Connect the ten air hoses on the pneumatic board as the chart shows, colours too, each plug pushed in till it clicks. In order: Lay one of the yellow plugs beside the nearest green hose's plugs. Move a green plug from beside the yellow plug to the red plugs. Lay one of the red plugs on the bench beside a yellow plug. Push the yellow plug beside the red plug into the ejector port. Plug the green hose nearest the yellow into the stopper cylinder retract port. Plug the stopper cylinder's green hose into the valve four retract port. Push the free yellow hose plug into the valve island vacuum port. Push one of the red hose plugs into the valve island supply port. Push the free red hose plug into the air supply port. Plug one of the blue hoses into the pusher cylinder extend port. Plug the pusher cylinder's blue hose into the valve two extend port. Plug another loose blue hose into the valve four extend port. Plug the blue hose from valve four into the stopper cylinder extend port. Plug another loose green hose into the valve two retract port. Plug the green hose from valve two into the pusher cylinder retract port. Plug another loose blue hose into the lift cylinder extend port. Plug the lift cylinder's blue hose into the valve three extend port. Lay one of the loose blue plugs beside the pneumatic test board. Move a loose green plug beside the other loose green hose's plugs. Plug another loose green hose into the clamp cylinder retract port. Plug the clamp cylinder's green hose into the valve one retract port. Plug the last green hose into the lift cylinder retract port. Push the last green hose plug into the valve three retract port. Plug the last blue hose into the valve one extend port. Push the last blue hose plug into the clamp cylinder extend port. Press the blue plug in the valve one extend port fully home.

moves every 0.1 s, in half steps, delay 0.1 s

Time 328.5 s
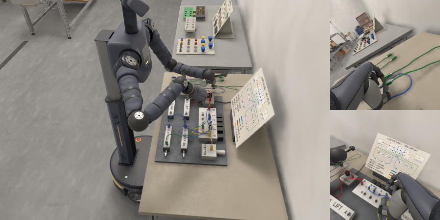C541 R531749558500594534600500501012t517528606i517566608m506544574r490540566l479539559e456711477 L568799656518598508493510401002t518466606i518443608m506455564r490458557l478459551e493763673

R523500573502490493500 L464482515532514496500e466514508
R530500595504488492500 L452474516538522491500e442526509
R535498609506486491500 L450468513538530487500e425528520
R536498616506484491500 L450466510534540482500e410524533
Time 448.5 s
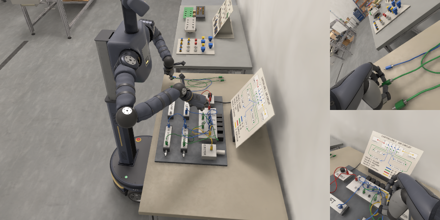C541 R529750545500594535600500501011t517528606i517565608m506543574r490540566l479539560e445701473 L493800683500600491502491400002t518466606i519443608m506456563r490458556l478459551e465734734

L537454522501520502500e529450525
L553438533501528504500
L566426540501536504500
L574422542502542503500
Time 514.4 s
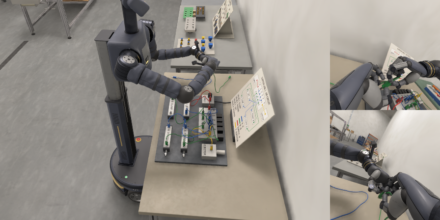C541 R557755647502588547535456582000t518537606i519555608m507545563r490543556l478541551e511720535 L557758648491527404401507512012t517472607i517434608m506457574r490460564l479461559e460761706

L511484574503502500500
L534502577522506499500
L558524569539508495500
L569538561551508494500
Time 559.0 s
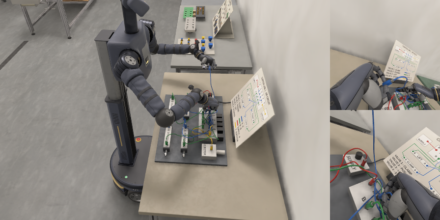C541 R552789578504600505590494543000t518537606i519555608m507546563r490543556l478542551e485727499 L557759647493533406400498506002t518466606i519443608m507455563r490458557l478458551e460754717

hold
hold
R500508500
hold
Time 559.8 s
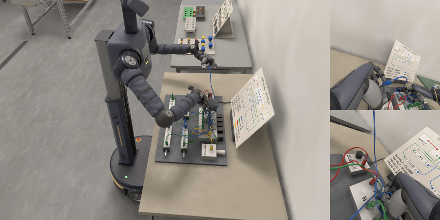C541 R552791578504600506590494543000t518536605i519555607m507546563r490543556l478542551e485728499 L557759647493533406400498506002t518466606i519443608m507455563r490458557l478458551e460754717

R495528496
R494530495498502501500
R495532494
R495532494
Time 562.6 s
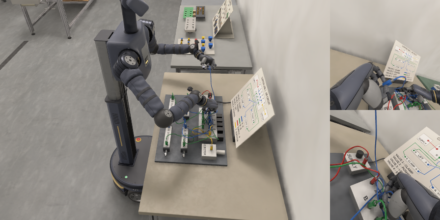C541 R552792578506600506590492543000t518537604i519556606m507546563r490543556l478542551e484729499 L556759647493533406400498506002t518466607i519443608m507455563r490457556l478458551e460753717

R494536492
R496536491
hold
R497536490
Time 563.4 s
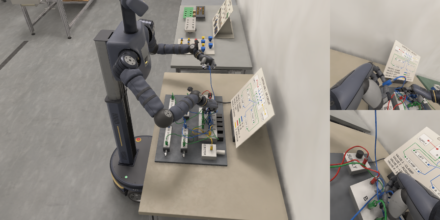C541 R552792579506600506590492543000t518537603i519556605m507546563r490543556l478542551e484729499 L556759647493533406400498506002t518466607i519443608m507455563r490457556l478458551e460754717

R498534497
R495534496
hold
R494534495
hold
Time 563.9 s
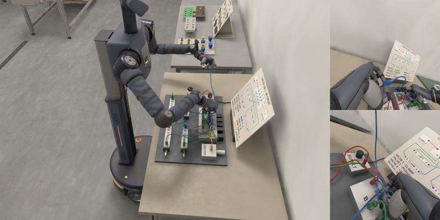C541 R552792579506600506590492543000t518537603i519556605m507546563r490543556l478542551e484729499 L556759647493533406400498506002t518466607i519443608m507455563r490457556l478458551e460754717

R496522495
R501510494
R502504496
R500498497
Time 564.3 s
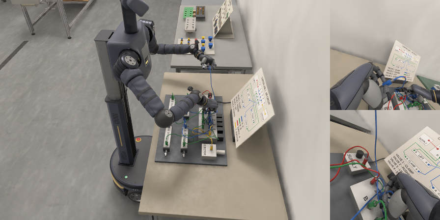C541 R552792579505600506590493543000t518537604i519556606m507546563r490543556l478542551e484729499 L557759647493533406400498506002t518466607i519443608m507455563r490457556l478458551e460754717

hold
R502500499
hold
hold
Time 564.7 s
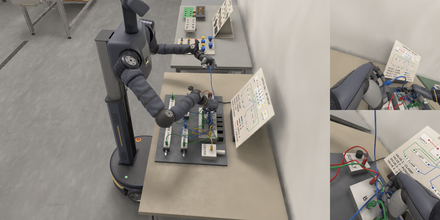C541 R552791578504600505590494542000t518537605i519555607m507546563r490543556l478542551e485728499 L557759647493533406400498506002t518466607i519443608m507455563r490457556l478458551e460754718

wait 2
Rt500502499i500498498m500499502r500499502l500499501
Rt499495501i499507500m500498506r500499504l501498506
Rt499491500i498514500m500498509r500498508l501498505
Rt499488502i498514501m500500504r500499505
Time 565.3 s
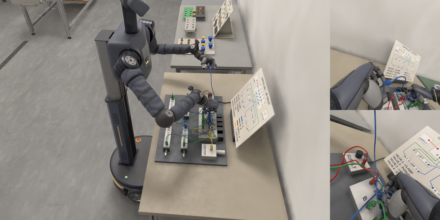C541 R552791578504600505590494542000t518536605i519557607m507544566r490542558l478540553e485728499 L557759647493533406400498506002t518466607i519443608m507455563r490457556l478458551e460754717

Rt499488502i499508500m500500505l500500502
Rt500495501r500500502l500500502
hold
Rt499495499i499504500r500500502l500500502 Lt500492495i502508495
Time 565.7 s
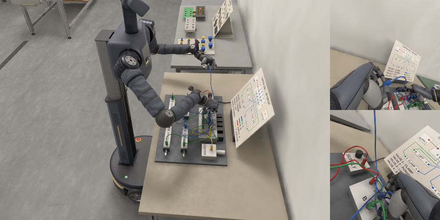C541 R552791578504600505590494542018t517524607i517570608m507543573r490541563l478539557e485728499 L557759647493533406400498506002t518466607i519443608m507455563r490457556l478458551e460754717

R499496498t498491499i499507500
R499492498t499492499i500504500r500499501
R499488498t498486505i498509506r500499501l501500501
R499484498t498481513i499511516
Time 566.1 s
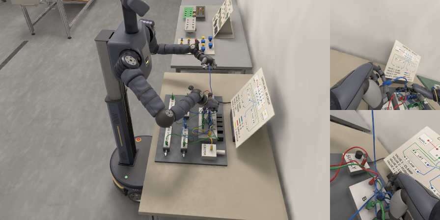C541 R552790578504600505590494542027t516518606i516576608m507543574r490541565l478539559e485728499 L557759647493533406400498506002t518466607i520443608m507455563r490457556l478458551e460754717

R499478498t498479516
R498472501t498488511
R501468502t499499504i500503502
R500464500t500504501e508476494
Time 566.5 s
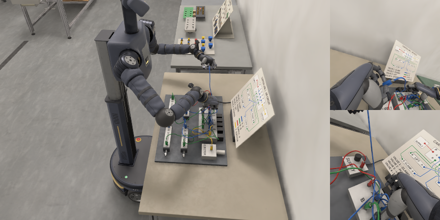C541 R552785578504600505590494542053t514497623i515587623m507543574r490540566l479539560e485726498 L557759647493533406400498506002t518466607i520443608m507455563r490457556l478458551e460754717

R500460500t501506500
R500456500
R498452501
R500448507t500501500
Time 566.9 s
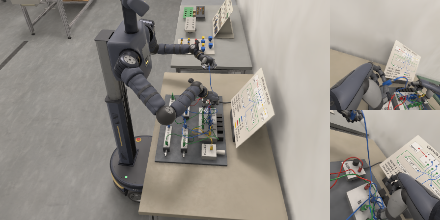C541 R552776578504600505590494542048t515503624i515590624m507543574r490540566l479539560e486721496 L557759647493533406400498506002t518466607i520443608m507455563r490457556l478458551e460753717

R503442543508500501500
R507436582517500499500
R508446607522500499500e549504551
R510460613523500500500t501502498i500496495
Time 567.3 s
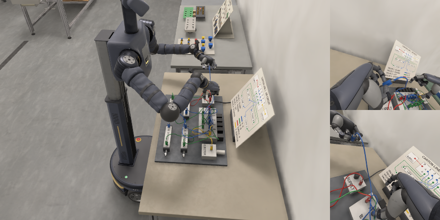C541 R553763590505599513590490542048t514504624i515590624m507543574r490540566l479539560e491719500 L557759647493533406400498506002t518466607i520443608m507455563r490457556l478458551e460753717

R510466613524500499500t501507492i501488483
R509468611524502499500t501512484i501489485
R508468610524500499500t500510485i501491490
R508468610523500497500t501510491i501490498e530518573
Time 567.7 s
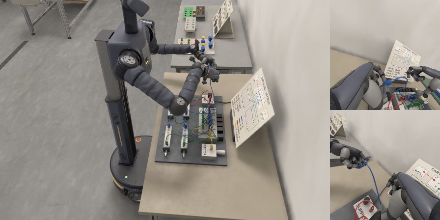C541 R555756616504595531591483539031t516514612i516577609m507543574r490540566l479539560e501723514 L557759647493533406400498506002t518466607i520443608m507455563r490457556l478458551e460753717

R508472600520500497500t501509497i501489500
R507476588519498498500t502510499i501495500
R504482565514498499500t500502500
R503486543510500497500t500499499i501498498m500500499r500500499l500500499
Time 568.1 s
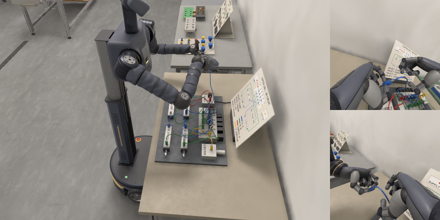C541 R557750637505590544590477537015t517525606i517567608m507543574r490540566l479539560e506726529 L557759647493533406400498506002t518466607i520443608m507455563r490457556l478458551e460753717

R501492522t499500500i500498500m500500501r500500501l500499500
Rt500503500m500500501r500500501
R500500500t501504500l500500501
Rt500502499i500498499m500500499r500500499l500501500
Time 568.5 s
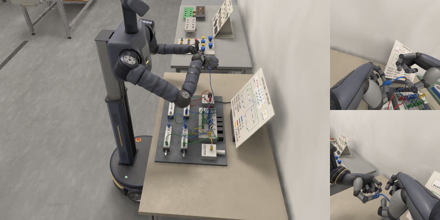C541 R557748641506588547590475536013t517526606i517566608m507543574r490540567l479539560e507728534 L557759647493533406400498506002t518466607i520443608m507455563r490457556l478458551e460753717

Rt500502500i500500499m499500500
Rt500501500i500498499m500500499
Ri500501501m500500501 Lt501492496
hold
Rr500500501
hold
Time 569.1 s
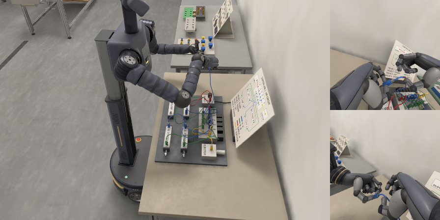C541 R557748641506588547590475536010t517529606i518565608m506543574r490540566l479539559e507728534 L557759647493533406400498506002t519466607i520443608m507455563r490457556l478458551e460753717

hold
R500502503500494497500
R499504506498486491500
R500510510499476486500
R499514516499470483500
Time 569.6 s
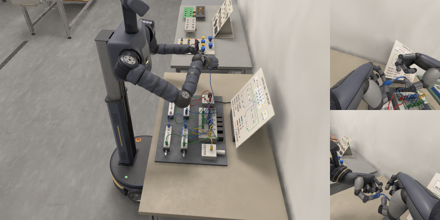C541 R557749642506588547587472541011t517529606i518566608m506543575r490540566l479540560e507727534 L557759647493533406400498506002t519466607i520443608m507455563r490457556l478458551e460753717

R499518516499474483500
R501518514501480484500e504490499
R500516513501486492500
R500512507t500504501i500496500
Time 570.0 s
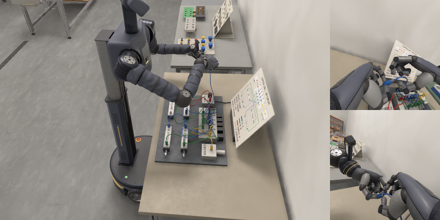C541 R557752646508587548574463556011t517529606i518566608m506543575r490540566l479540560e508725533 L557759647493533406400498506002t519466607i520443608m507455563r490457556l478458551e460753717

R500508503t500502500i500498499m500500499r500500499
R497504500t500502500i500497500
Rt500500499i500498499
Rt501503498i501496498m500500498r500501498l500500498
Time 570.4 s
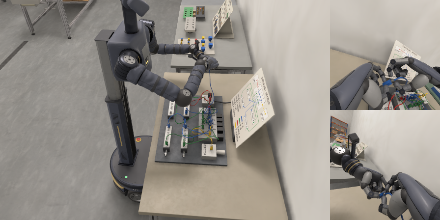C541 R557754647507587548572462558007t517531606i518563608m506543574r490540566l479540560e508725533 L557759647493533406400498506002t519466607i520443608m507455563r490457556l478458551e460753717

Rt500499500i500499500m500501500r500500501l500499500
Rt500501500i500497500m500500499r500500499l500500499
Rt500501501i500501501m500500502r500500501l500500501
Rt500502500i500498500m500500501
Rt500502501i500499501
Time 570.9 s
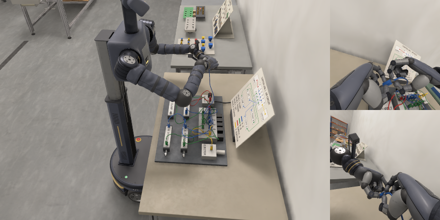C541 R557754647507587548572462558004t518533606i518561607m506543574r490540565l478539559e508725533 L557759647493533406400498506002t519466607i520443608m507455563r490457556l478458551e460753717

Rt500501500i500498500
Rt501504498i501496498m500500498r500500498l501500498
R501502502t500500499i500499499m500500501r499500500l501500500
R500504503t500502499i500497499m500500499r500500499l500500499
R500506503t500504499i501496499m500500497r500500497l500500497 Lt502491496i500508496
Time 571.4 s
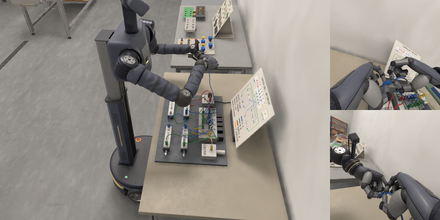C541 R557755647507587548572462558000t518535605i519558607m507543573r490540565l479539559e508726534 L557759647493533406400498506002t519466607i520443608m507455563r490457556l478458551e460753717

Rt500506498i501495498l501500497
Ri501495498m500500497r500500497
Rm500500497r500500497l501501498
Rt501505498m500500497l500500498
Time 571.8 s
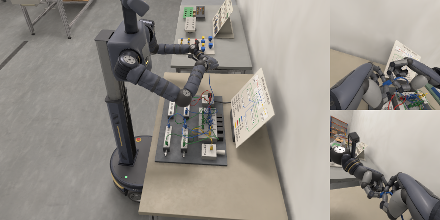C541 R557755647507587548572462558000t518537605i519556607m507544569r490540561l479540555e508726534 L557759647493533406400498506002t519466607i520443608m507455563r490457556l478458551e460753717

Ri501494498m500500497r500500497l500500498
Rm500500497r500501497l500500498
hold
Rt501506498m500500497l500501498
Rm500501498r499501499 Lt501495498i500504498
Lt501500500i500501500
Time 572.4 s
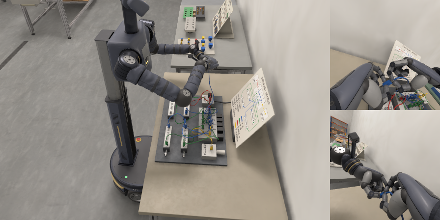C541 R557755647507587548572462558000t518537605i519556607m507544565r490541558l479540552e508726534 L557759647493533406400498506002t519466607i520443608m507455563r490457556l478458551e460753717

Lt500502500i500499500
Ri501494497m500501499r500501499l500501499 Lt500503501i500497500
Lt500504500i500496500
Lt499506500i499492500m500501503r500501502l500501501
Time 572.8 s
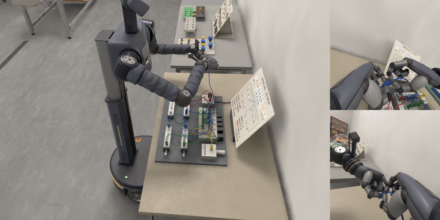C541 R557755647507587548572462558000t518537606i519556608m507545564r490542557l478541551e508726534 L557759647493533406400498506005t519468607i519442608m507455563r490457556l478458551e460753717

Lt499503499m500501507r500503503l501503503
Lt499500499m500502507r500502506l501502505
Li499499500m500500506r500501504
Lm500500505l500500502
